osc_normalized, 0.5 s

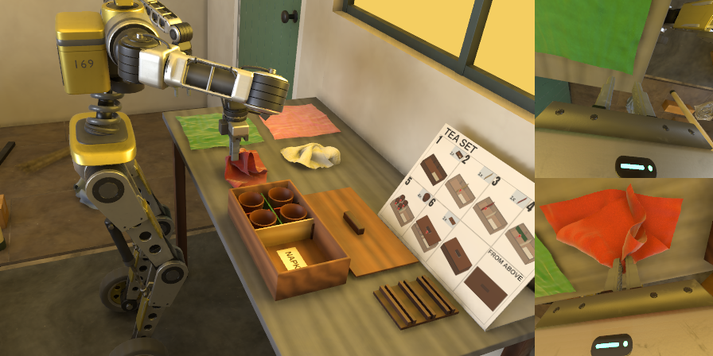R 311 -116 68, 0 0 -100, 0 -100 0, 9. L 237 285 102, 0 0 -100, -100 -2 0, 32. Base. Camera -58 -1337 803, 31 79 -53, 94 -32 7

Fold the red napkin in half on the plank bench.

[-0.091, 0.000, -0.156, 0.000, 0.000, 0.000, 0.93, 0.000, 0.000, 0.000, 0.000, 0.000, 0.000, 0.42, 0.000, 0.000, 0.000]
